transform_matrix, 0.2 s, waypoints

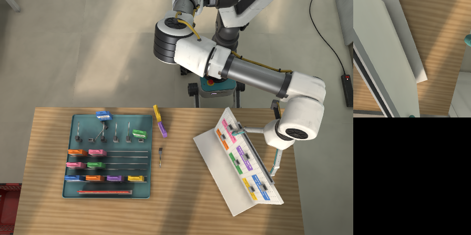R 640 -44 286, 1 1 -100, 50 86 2, 175, tips 0 -98 199, 83 48 200, -87 50 198. Base. Camera 779 -342 1139, -30 3 -95, 10 99 0
matrix: -0.863 0.505 0.007 0.640 0.505 0.863 0.015 -0.044 0.002 0.016 -1.000 0.286; gripper: 0.175; thumb: 0.000 -0.098 0.199; index: 0.083 0.048 0.200; middle: -0.087 0.050 0.198
base: 0.000 0.000 0.000

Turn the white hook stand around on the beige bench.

matrix: -0.607 0.795 0.019 0.650 0.795 0.607 -0.018 -0.045 -0.026 0.005 -1.000 0.290; thumb: 0.000 -0.089 0.202; middle: -0.100 0.031 0.195
